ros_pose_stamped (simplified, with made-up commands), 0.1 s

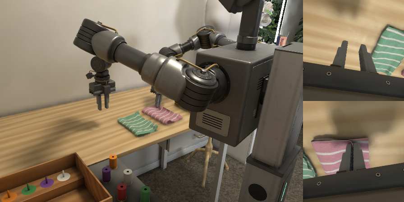R 572 -181 810, 3 15 -99, -5 -99 -15, 3. L 595 186 903, 0 0 -100, -13 -99 0, 26. Base. Camera -285 849 1392, 61 -69 -39, -74 -67 4
right_pose: {position: {x: 0.5718, y: -0.1813, z: 0.8103}, orientation: {x: -0.997, y: 0.026, z: -0.014, w: 0.076}}
right_gripper: {position: 0.0032}
left_pose: {position: {x: 0.5947, y: 0.1864, z: 0.9030}, orientation: {x: -0.998, y: 0.068, z: -0.001, w: 0.000}}
left_gripper: {position: 0.0255}
base: {forward: 0.0000, left: 0.0000, turn_left: 0.000}

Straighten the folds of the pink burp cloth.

right_pose: {position: {x: 0.5718, y: -0.1850, z: 0.8085}, orientation: {x: -0.996, y: 0.029, z: -0.016, w: 0.088}}
right_gripper: {position: 0.0000}
left_pose: {position: {x: 0.5948, y: 0.1865, z: 0.9029}, orientation: {x: -0.998, y: 0.068, z: -0.001, w: 0.000}}
